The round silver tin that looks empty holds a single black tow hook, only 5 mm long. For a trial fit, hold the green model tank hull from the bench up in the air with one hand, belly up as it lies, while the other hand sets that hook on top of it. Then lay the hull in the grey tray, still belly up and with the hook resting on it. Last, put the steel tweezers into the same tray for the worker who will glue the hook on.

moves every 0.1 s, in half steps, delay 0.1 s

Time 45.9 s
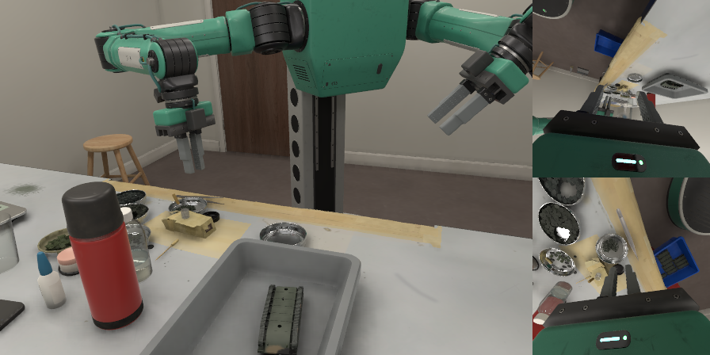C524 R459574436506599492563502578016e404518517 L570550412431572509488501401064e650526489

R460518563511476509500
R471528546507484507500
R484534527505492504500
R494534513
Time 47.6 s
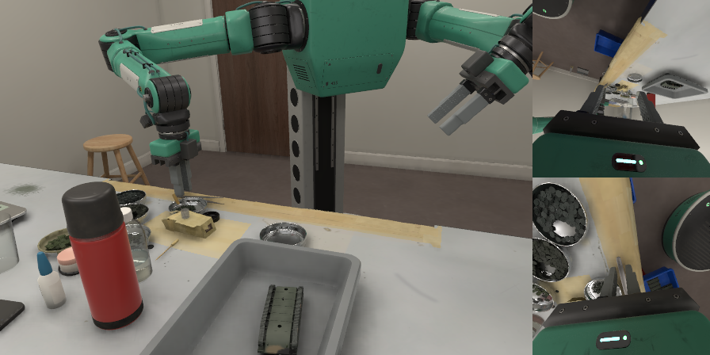C524 R449592449500600500547500588016e403519528 L570550412431572509488501401064e650526489

R501510502
R501504502
hold
hold
R501502502
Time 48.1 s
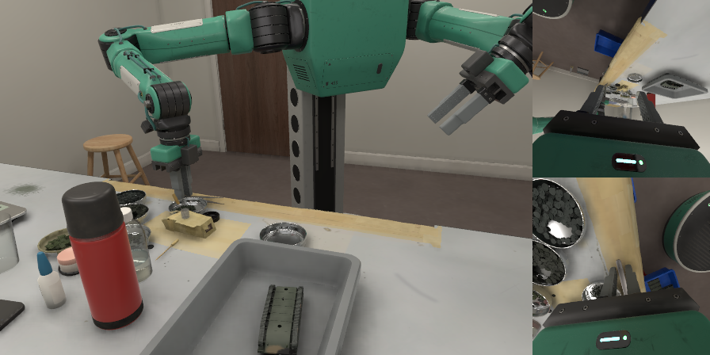C524 R449595449500600500547500588016e403519527 L570550412431572509488500401064e650526489

R501506502
hold
hold
hold
R501506502500500500484
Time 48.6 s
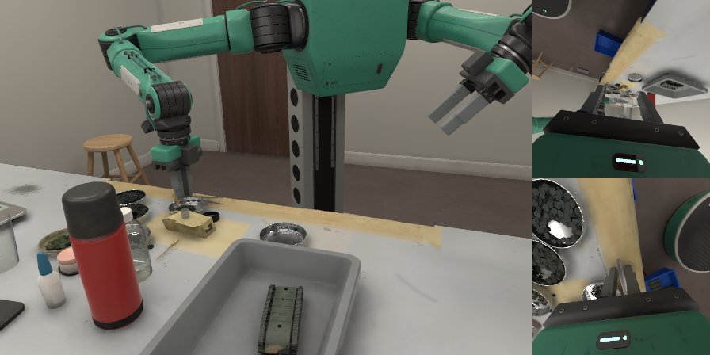C524 R449595449500600500547500588016e403519527 L570550412431572509488500401064e650526489

hold
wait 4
R502500503
R502490503
R504466502e501510502
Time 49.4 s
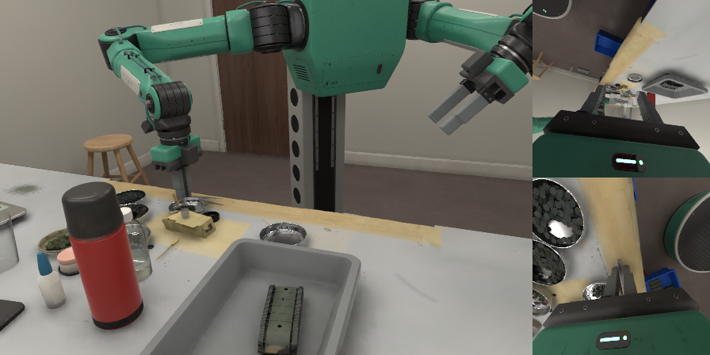C524 R449595448500600500547500588009e403519527 L570550412431572509488500401064e650526489

R506440498500502500500
R511422491500506500500
R517416479500512500500
R526424463500518500500
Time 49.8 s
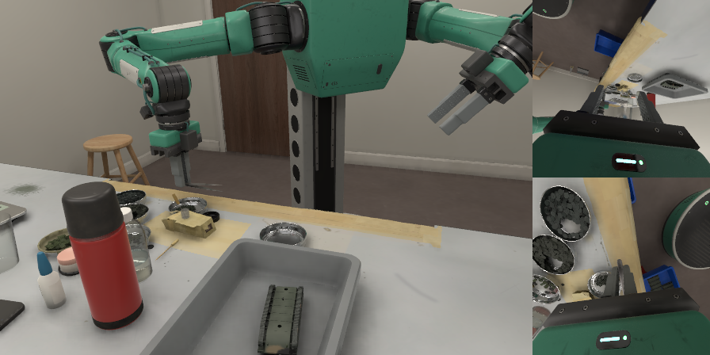C524 R450584447500600500549500587009e403520528 L570550412431572509488500401064e650526489

R534440451500524500500
R540462437500532500500
R541480432500536500500
R542488426500536500500
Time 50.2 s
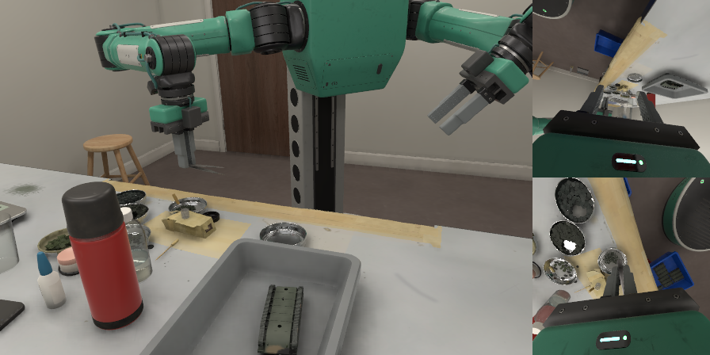C524 R457572437500600500563500577009e405517515 L570550412431572509488500401064e650526489

R542490426500536500500
R542490426498536501500
R542490426498538501500
R543490423498538501500e545474420
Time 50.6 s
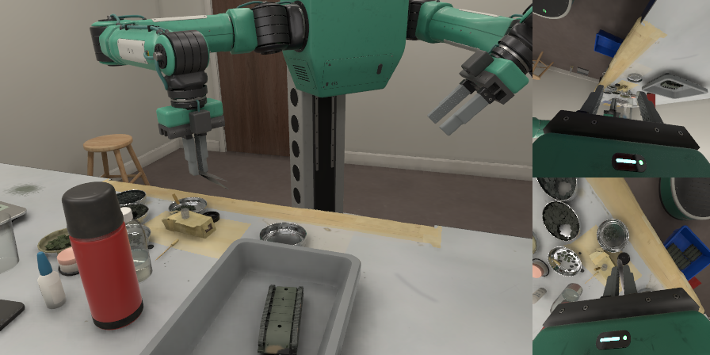C524 R465570421500600501582500558009e411512497 L570550412431572509488500401064e650526489

R539494426500536500500e545472424
R536498421497536499500
R532504418497536499500
R531510417500536500500
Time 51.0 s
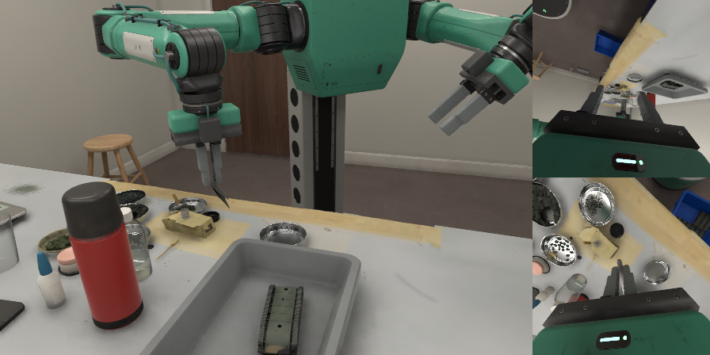C524 R474569404500600500594500533009e420506481 L570550412431572509488500401064e650526489

R532512414500538500500
R529512413498538501500e569490430
R529512413498536501500e576494430
R529510413498536501500e581498434
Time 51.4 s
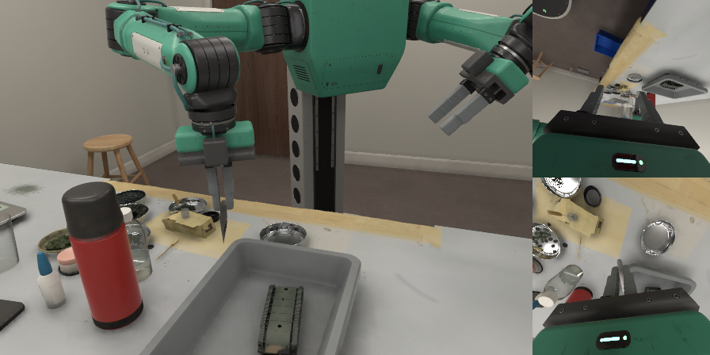C524 R480572386500600501600500506009e433504466 L570550412431572509488501401064e650526489

R528514416498536501500
R527516422498534501500
R523524430498530501500
R517538450497522499500
